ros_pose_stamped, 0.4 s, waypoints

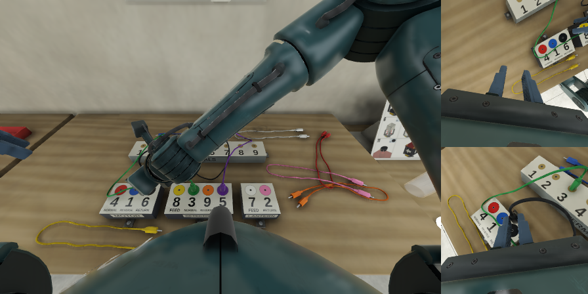R 333 196 105, 35 62 -70, 86 -51 -1, 14. L 323 419 211, 25 -22 -94, -66 -75 0, 30. Base. Head 0 46. Camera 110 0 432, 70 0 -72, 0 -100 0
right_pose: {position: {x: 0.3334, y: 0.1963, z: 0.1052}, orientation: {x: -0.802, y: -0.457, z: -0.332, w: 0.195}}
right_gripper: {position: 0.0135}
left_pose: {position: {x: 0.3225, y: 0.4193, z: 0.2111}, orientation: {x: 0.922, y: -0.349, z: 0.156, w: 0.058}}
left_gripper: {position: 0.0295}
base: {forward: 0.0000, left: 0.0000, turn_left: 0.000}
head: {pan: 0.000, tilt: 0.798}

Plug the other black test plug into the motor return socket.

right_pose: {position: {x: 0.3333, y: 0.1963, z: 0.0845}, orientation: {x: -0.805, y: -0.457, z: -0.325, w: 0.194}}
right_gripper: {position: 0.0000}
base: {forward: -0.0001, left: 0.0001, turn_left: 0.000}
head: {pan: 0.002, tilt: 0.797}
